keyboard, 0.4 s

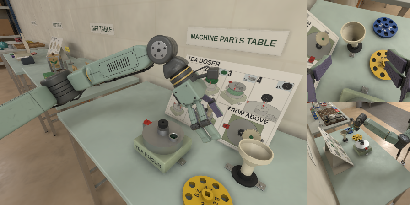R 166 259 333, 58 74 -33, -49 0 -87, 106. Camera 425, -1 49 87, 100 1 0

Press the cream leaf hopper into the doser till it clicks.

> d34 f4 s15 k4 q11 l10
